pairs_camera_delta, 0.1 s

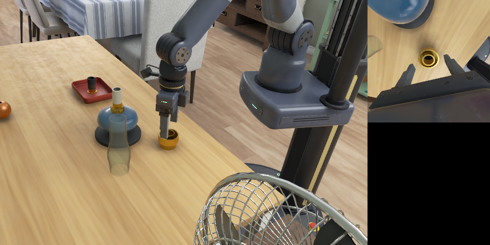R -41 9 928, -7 83 55, 28 -51 81, 78. Base. Camera 1346, 8 -83 -55

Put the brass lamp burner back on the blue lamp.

position x=-1 y=+19 z=+12
